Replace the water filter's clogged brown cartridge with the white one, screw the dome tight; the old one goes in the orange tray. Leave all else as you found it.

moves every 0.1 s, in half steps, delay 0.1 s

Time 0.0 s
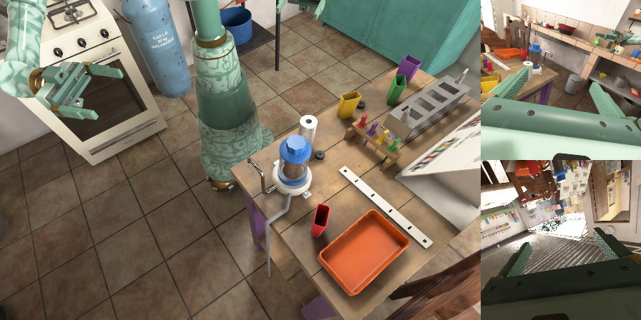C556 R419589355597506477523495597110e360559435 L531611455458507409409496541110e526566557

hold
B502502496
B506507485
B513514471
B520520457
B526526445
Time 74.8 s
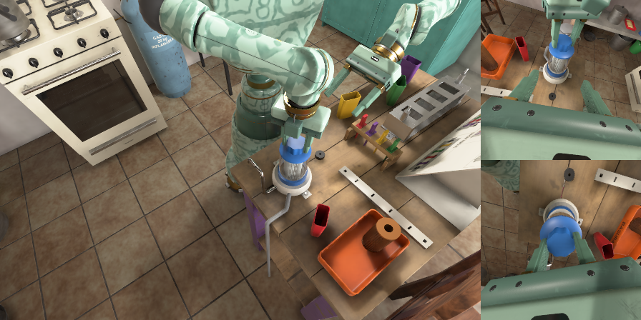C556 R519629342501600501581500442042e457558376 L548619363433557452442500581076e630596445

R498498501499608503500
R498498501499594503500
R498498501501574502500
R499498503500542500500
hold
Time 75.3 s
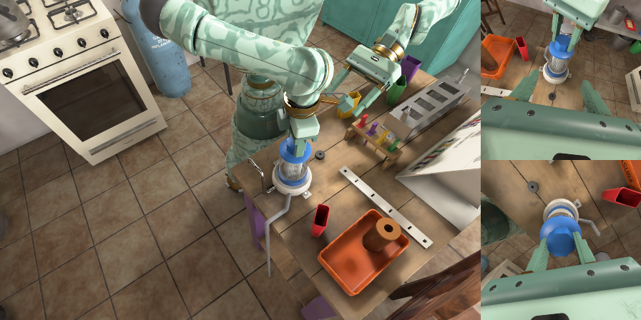C556 R519629342501600500508500400042e457560376 L548619363433557452442500581076e630596445

R501498502501504502500
hold
hold
R499498503500504500500
hold
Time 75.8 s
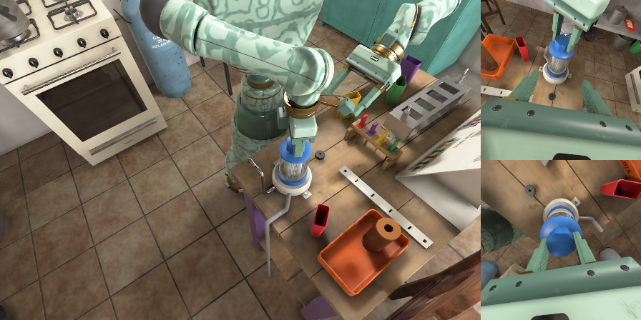C556 R519629342500600500502500400042e457560376 L548619363433557452442500581076e630596445

R498498501500504500523
hold
hold
hold
R501486502
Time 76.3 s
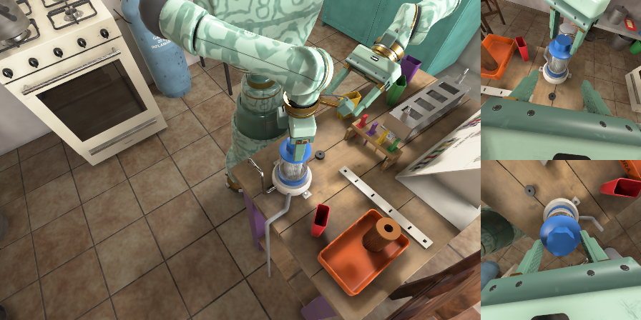C556 R519629342500600500501500400065e457560376 L548619363433557452442500581076e630596445

R501464502
R495444504496500495524
R487432506491500486500
R478440510487500475500
R473462513485500469500
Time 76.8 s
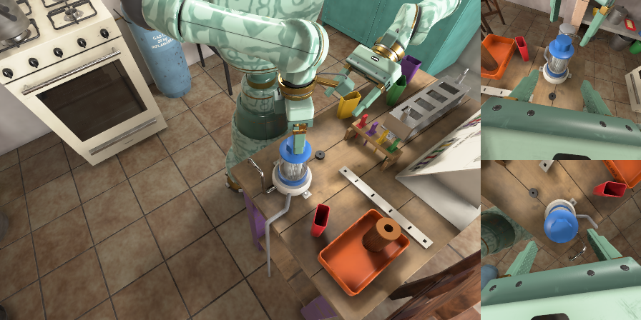C556 R518617343507600496500495400089e451554375 L548619363433557452442500581076e630596445

R472480516484500465500
R472486516484500465500
R472488516484500465500
R470488517484498465500
R470486518484498465500
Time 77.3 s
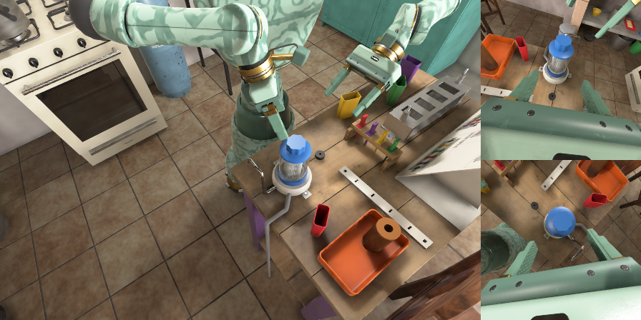C556 R510612347537591480496480402089e423559377 L548619363433557452442500581076e630596445

R470484518484500465500
R472486516482500466500e417532543
R472488516482500466500e422536550
R475488515485500469500e436536547
R479488511490500476500e453536541
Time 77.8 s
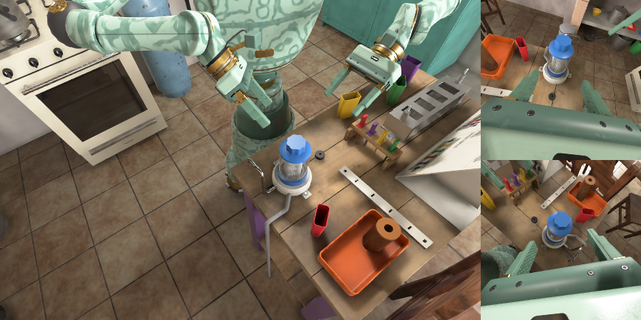C556 R502608351562571466488466407089e401568388 L548619363433557452442500581076e630596445

R487494506494500487500
hold
R500500500499500498500
hold
hold
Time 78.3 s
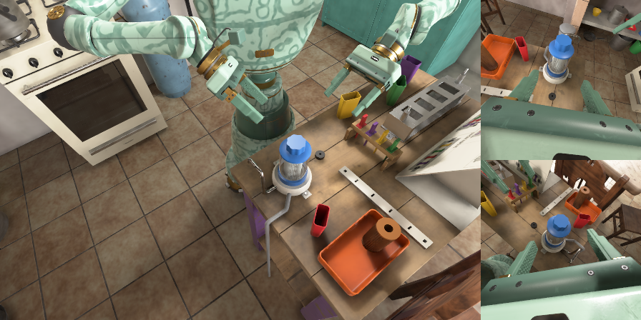C556 R500607352567564463485463408089e394573394 L548619363433557452442500581076e630596445

hold
hold
hold
hold
hold
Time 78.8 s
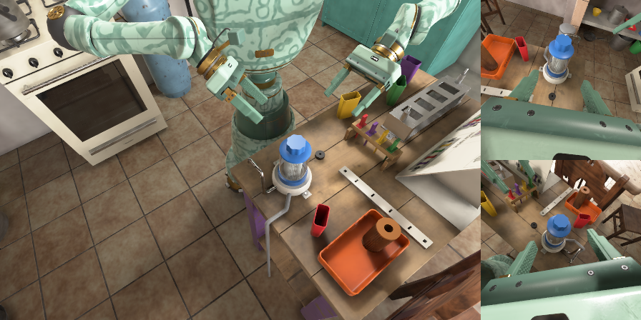C556 R500607352567564463485463408089e394573394 L548619363433557452442500581076e630596445

hold
hold
hold
hold
hold
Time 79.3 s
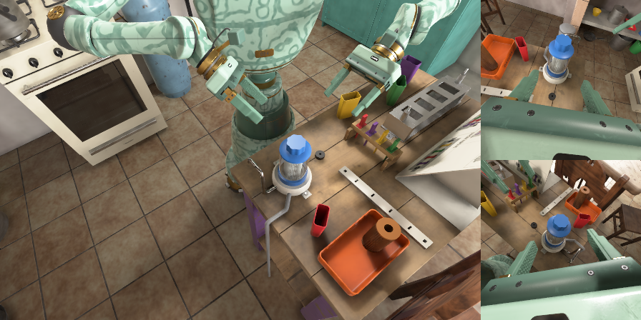C556 R500607352567564463485463408089e394573394 L548619363433557452442500581076e630596445

done
